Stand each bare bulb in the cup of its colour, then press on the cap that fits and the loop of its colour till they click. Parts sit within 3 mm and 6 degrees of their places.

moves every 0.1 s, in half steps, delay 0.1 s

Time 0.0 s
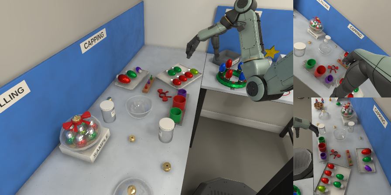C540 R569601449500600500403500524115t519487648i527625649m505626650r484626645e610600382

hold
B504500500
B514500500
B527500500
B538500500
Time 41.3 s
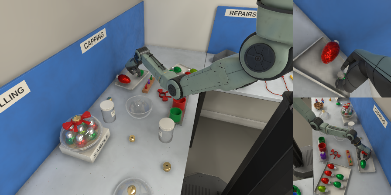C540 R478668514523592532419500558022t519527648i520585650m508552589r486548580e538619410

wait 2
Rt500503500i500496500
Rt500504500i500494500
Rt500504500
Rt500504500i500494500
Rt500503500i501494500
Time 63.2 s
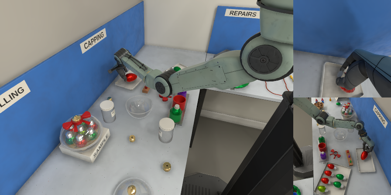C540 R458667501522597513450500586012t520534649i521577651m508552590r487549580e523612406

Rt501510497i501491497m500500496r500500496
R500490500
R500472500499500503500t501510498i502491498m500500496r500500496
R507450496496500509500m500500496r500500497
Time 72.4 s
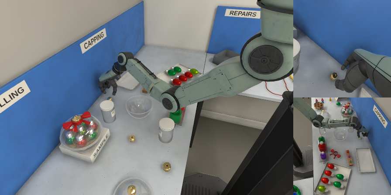C540 R441666458500600500403500524024t520526649i520586650m508552590r487548580e530625395

R498532489
R498526492
R497514495
hold
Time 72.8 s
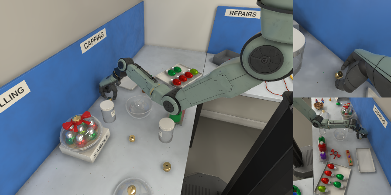C540 R440673456500600500403500524024t520526649i520586650m508552590r487548580e531627393

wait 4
R500498500t500501500i500499500
Rt499505500i500495500
hold
Ri500495500
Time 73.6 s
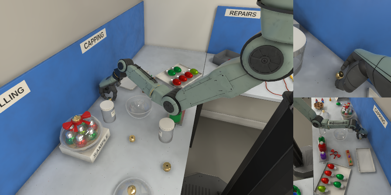C540 R440673456500600500403500524022t520528649i520585650m508552590r487548580e531627393

Rt500504500i501495500
Rt500504500i500495500
Rt500504500i500495500
Rt500504500i500495500
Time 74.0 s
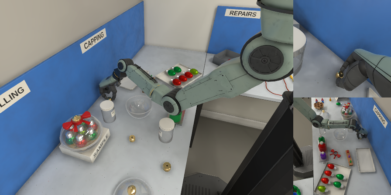C540 R440673456500600500403500524013t519533649i521579650m508552590r487548580e531627393

Rt500504500i501495500
Rt500502499i500497499
Rt501507498i501492498m500500497r500500498
Rt501513496i502487496m500499496r500500496
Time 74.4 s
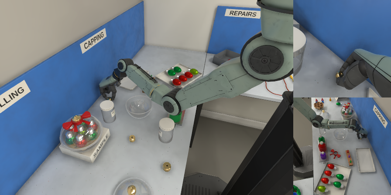C540 R440673456500600500403500524010t519535649i521576651m508552590r487548580e531627393

R499498498t501515496i502486496
R499484498t501516496i502486496m500500496r500500496
R502468499m500500496r500500497
R512448500t502515496m500500496r500500497
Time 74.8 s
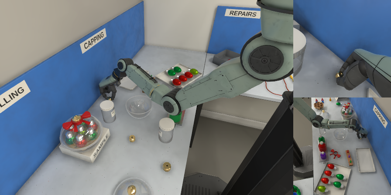C540 R440672455500600500403500524008t519536648i521574650m508552585r487548576e531627393

R523434503500498500500t502514496i503485495m500500496r500501497
R537434504500496500500
R546444504m500500496r500501497
R541460504
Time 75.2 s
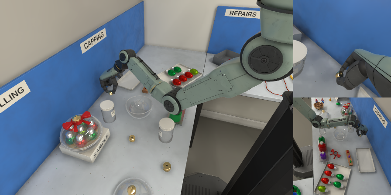C540 R445659456500600500403500523007t519537648i522574650m508552580r487549572e532627394

R531476501497498499500m500501497r500501497
R516490500
hold
Rm500501499r500502499
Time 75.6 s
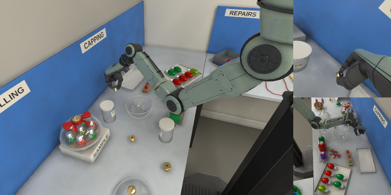C540 R452652456500600500402500522008t519537648i522574650m508553577r486550569e535628395

R500500500
hold
hold
hold
R500502500e502492496
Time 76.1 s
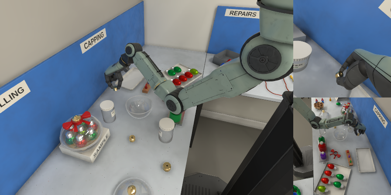C540 R452652456500600499402500521008t519537648i522574650m508554576r486552568e535628395

Re504486495
Re506486494
Re506484494
Re505480493
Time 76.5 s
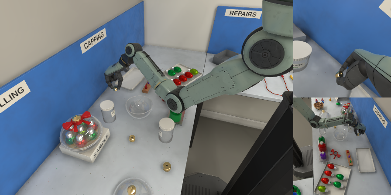C540 R452653456500600499402500522008t519537648i522574650m508554576r486552568e535625395

Rt503514496e505478493
Re507476492
Re507472492
Re507470492
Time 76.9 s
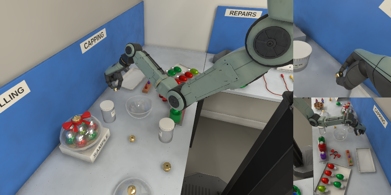C540 R452653456500600499402500521008t520537648i522574650m508554576r486552568e536620393

Re507468492
R500502500503500501500e507466492
Re507464492
Re505464493
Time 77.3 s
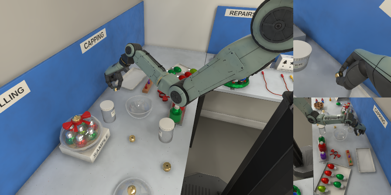C540 R452653456500600500402500521008t521537648i522574650m508554576r486552568e538613392

Re504464495
Re503462498
Re503460498
Re501460497
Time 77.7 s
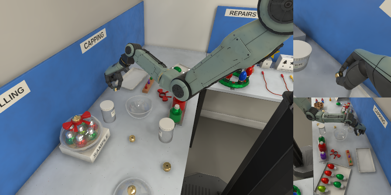C540 R452653456500600500402500521008t521537648i522574650m508554576r486552568e539604391

R500498500500500500500e502460499
R500498500e500460500
Re500460500
Re500460500
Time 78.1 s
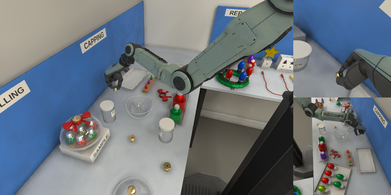C540 R452653456500600500402500521008t521537648i522574650m508554576r486552568e539595390

Re498460501
Re499464503
Re499468503
Re499472503
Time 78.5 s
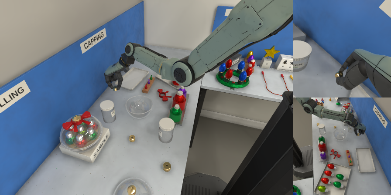C540 R452653456500600500402500521008t521537648i522574650m508554576r486552568e539586391

R500498500e499476503
Re499480503
hold
Re500488500
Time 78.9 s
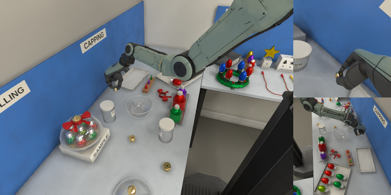C540 R452653456500600500402500521008t521537648i522574650m508554576r486552568e538580391

hold
hold
hold
hold
hold
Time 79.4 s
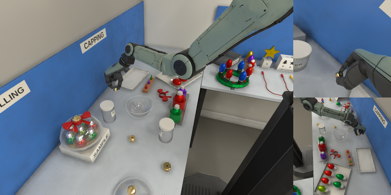C540 R452653456500600500402500521008t521537648i522574650m508554576r486552568e538579392

R519488501500498500500
R538476501
R563470505498496501500
R583466508
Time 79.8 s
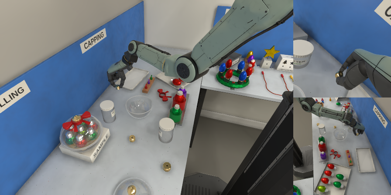C540 R457649457500600500402500520008t521537648i522574650m508554576r486552568e541581390

R599468508499496498500
R604472509499496498500
R607476510499496498500
R609482509499494498500
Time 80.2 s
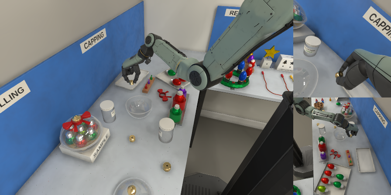C540 R479642459499600500401499517008t521537648i522574650m508554576r486552568e553587385

R609486509
R609488509499496498500
R609490509499494498500
R610494511
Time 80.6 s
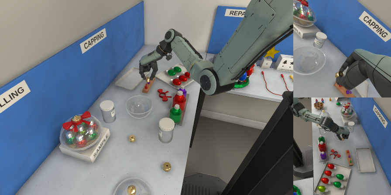C540 R503639461499600500401499514008t521537648i522574650m508554576r486552568e563590381

R610498511498496497500
R611500508498496497500
R611502508499496498500
R610506511499494498500
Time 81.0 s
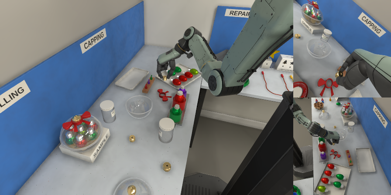C540 R527638462499600500401499511008t521537648i522574650m508554576r486552568e571592380

R605510511
R596514510499496498500
R570518506
R541518504
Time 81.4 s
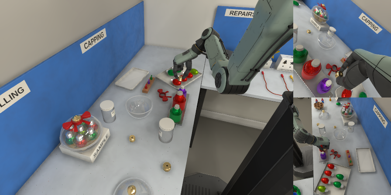C540 R549641464499600500400499507008t521537648i522574650m508554576r486552568e577591382

R520512502
hold
hold
hold
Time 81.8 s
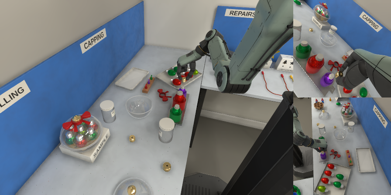C540 R553643465500600500400500507008t521537648i522574650m508554576r486552568e579591383

hold
R497516490t503523492i503478492r500499500
R494530482t505532488i505470487
R495532484t504532487i505469486
R498526492t504532487i506468486
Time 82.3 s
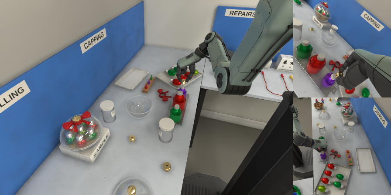C540 R553646463500600499400500507008t521537648i521574650m508554576r486551568e578592381

R498524497
R501522497
R502518499
R503516498
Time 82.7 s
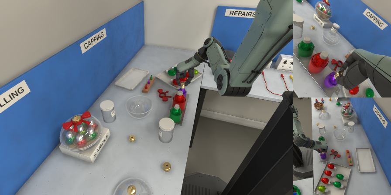C540 R552652462500600500400500507007t522538648i522574650m508554576r486551568e578592379

R503516498
R501518497
hold
R501516497t502532488r500501500
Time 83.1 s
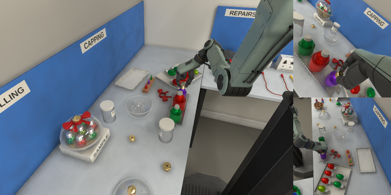C540 R553654462499600500400499507007t522538648i522574650m508554576r486551568e578592380

hold
hold
R501516497
hold
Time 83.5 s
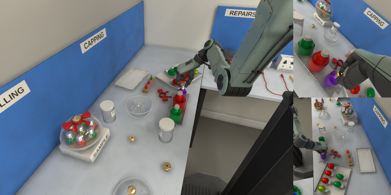C540 R552654462499600500400499507007t521538648i522574650m508554576r486552568e578592380

R501510497
R501502497t503529490i505471488
R501500497t501513496i502486496
Rt501500500i501500500
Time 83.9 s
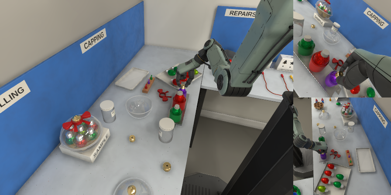C540 R553654462500600500400500507007t520538648i521574650m508554576r486552568e578592379

Ri501501500
Rt500499500
Ri500500499
Rt500499500i500501500
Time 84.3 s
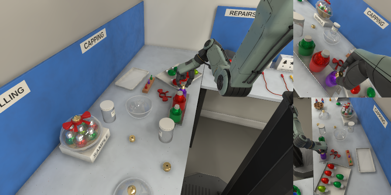C540 R553654461500600500400500507010t521536649i522576650m508554576r486552568e578592379

Rt500495500i499505500m500499502r500499502
Rt499491500i498509500m500499507r500498506
Rm500498509
Rt499496500i499504500m500499509r500499506
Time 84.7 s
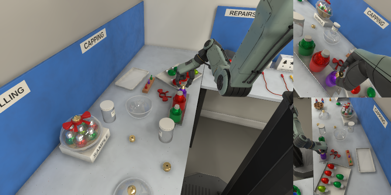C540 R553654461500600500400500507017t520531649i521581650m508553578r487551570e578592379

Rm499500506r500499506
Rt500501500i500499500r500499505
R500486500m500501503r500499504
R500468500t500499500i500501500r500499502
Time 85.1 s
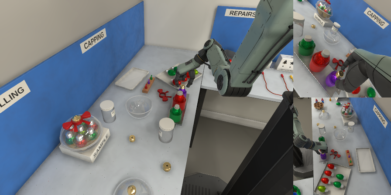C540 R553654461500600500400500507023t519527649i520585650m508552587r487549578e578592379

R490450490500498500500t500496500i500503500
R474438476500494500500
R455446454500492500500
R440464435500492500500t500499500
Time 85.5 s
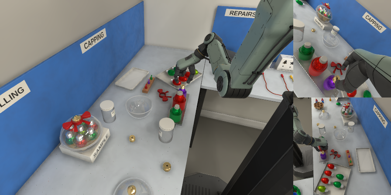C540 R550644459500600500400500505026t519525649i520588650m508553589r487548580e578593377

R431482424500490500500
R428494424498490501500
R428502424498492501500
R428506424498492501500
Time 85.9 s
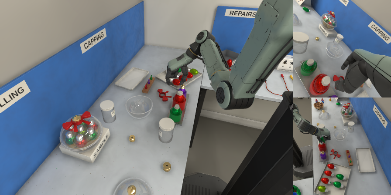C540 R536638443501600501400501498028t519524649i520588650m508553590r487548580e575596365

R429510425498490501500
R429514425499490503500
R428518424499490503500
R429520425499490503500
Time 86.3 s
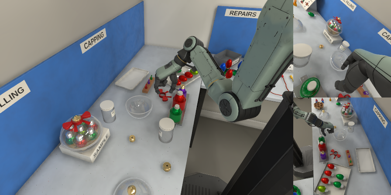C540 R520640427501600500400501491028t519524649i520588650m508553590r487548580e575597353

R430522427499492503500
R429524425498492501500
R429526425498490501500
R430530427499490503500
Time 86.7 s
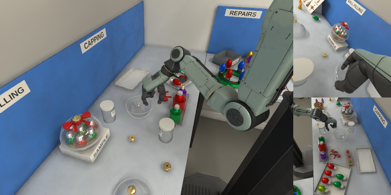C540 R504645410501600500401501484028t519524649i520588650m508553590r487548580e577597347

R431534429499492503500
R432536430499492503500
R436542433499492503500
R443546441499492503500
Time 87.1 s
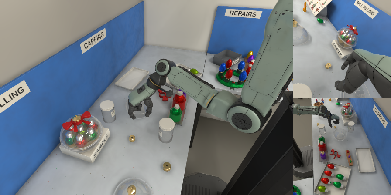C540 R489652394502600500403502477028t519524649i520588650m508553590r487548580e578597346

R460544458499494503500
R477538476499496503500
R490524490
hold
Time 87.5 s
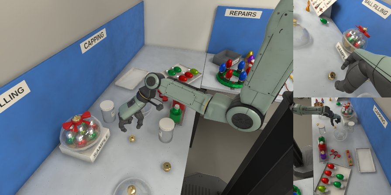C540 R480661384501600500404501472028t519524649i520588650m508553590r487548580e577597347

hold
hold
hold
R499514498
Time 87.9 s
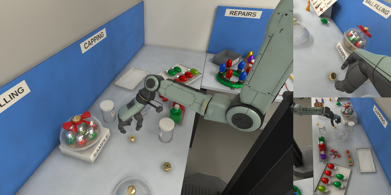C540 R480662384500600500404501472028t519524649i520588650m508553590r487548580e577597347

R501528495
R502536492
R503538489
R503534489
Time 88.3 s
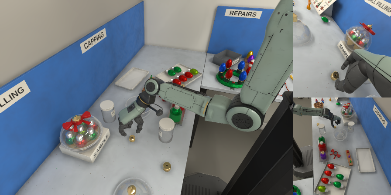C540 R480668383501600500404501472028t519524649i520588650m508553590r487548580e577597347

R502526492
hold
R502504499
R500500500
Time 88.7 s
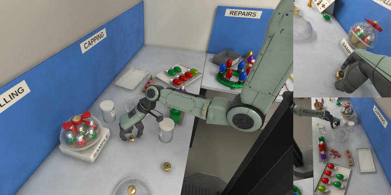C540 R481673381501600500404501472028t519524649i520588650m508553590r487548580e577597347

hold
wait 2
Rt500504500i500497500
Rt500505500i500495500
Rt500505500
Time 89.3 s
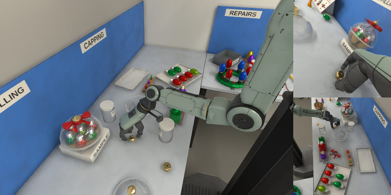C540 R481673381500600500404500472026t519525649i520587650m508553590r487548580e577597347

Rt500504500i500495500
Rt500504500i500495500
Ri500495500
Rt500504500i501495500
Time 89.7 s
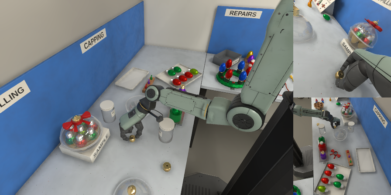C540 R481673381500600500404500472017t520531649i520581650m508553590r487548580e577597347

Rt500504500i501495500
Rt499500500i500499500
Rt500505498i500494498m500500499r500500499
Rt501511497i501489497m500499496r500500496
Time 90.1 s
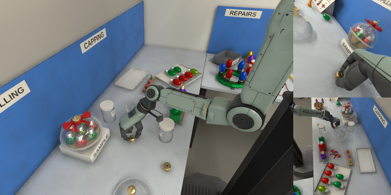C540 R481673381500600500404500472015t519532649i521579650m508553590r487548580e577597347

Rt502515496i502485496
R500490500m500500496r500500496
R500472500t501515496m500500496r500500497
R504448502m500500496r500500497
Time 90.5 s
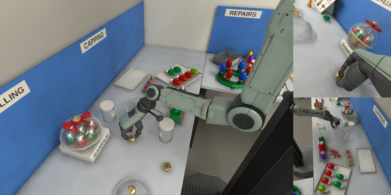C540 R481672381500600500404500472012t520533648i521576650m508552585r487548575e578597347

R511426507m500500496r500500497
R526414517498500501500t501515497m500500496r500501497
R541412527
R553420536m500500496r500501497
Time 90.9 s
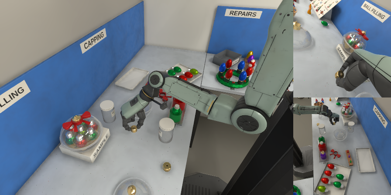C540 R485655384499600500404499472012t520533648i521577650m509552580r487549571e580597345

R565434545
R576448551
R580458555i502486496m500501498r500501498
R584468558
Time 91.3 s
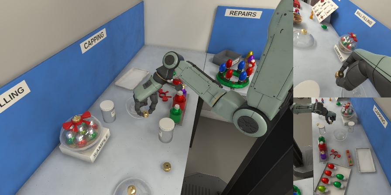C540 R500641394499600500404499472012t520533649i521577650m509553577r487550569e582597342

R587476559
R588486560m500501500r500501499
R589494562
R585502560
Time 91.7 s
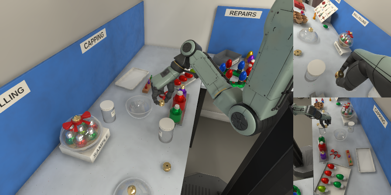C540 R519636407498600499404498472013t520533649i521577650m509554576r487551567e579597342

R581510557
R565518545
R543522531
R522518515
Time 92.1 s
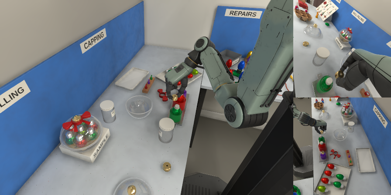C540 R534638418498600499404498472013t520533649i521577650m509554576r487551567e576597348

R507510505
hold
R500500500
hold
